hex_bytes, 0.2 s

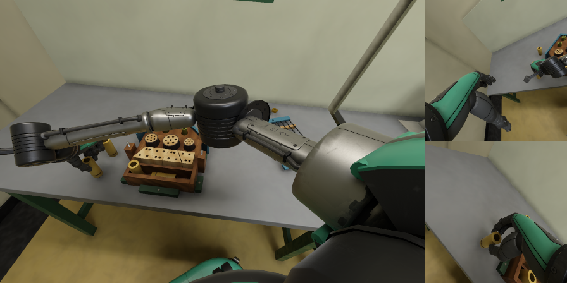R -343 429 290, -3 100 -1, -24 0 97, 23, tips 15 28 124, 24 67 125, 6 65 125, -10 43 56, -22 42 51. L -464 109 90, 0 100 0, 32 0 -95, 96, tips 15 12 123, 21 -106 124, 4 -106 125, -13 -107 122, -28 -104 102. Base. Head -28 43. Camera 505, 3 74 67, 100 -4 0

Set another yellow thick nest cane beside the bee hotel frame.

7F6804812800800800EA17FF7FC80080080080080080E80A7FC80580D8097F380E800800800800800800000800800800800800800800800800800800800800800800800800800800800
